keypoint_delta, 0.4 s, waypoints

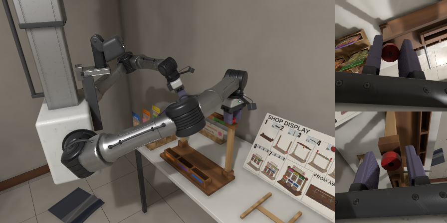R 252 472 879, 0 100 0, -80 0 -59, 42. L 60 466 1145, 42 91 6, 12 1 -99, 27. Camera 801, -2 44 90, 100 4 0

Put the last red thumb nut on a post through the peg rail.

R500500500 L500501500501500487498500513
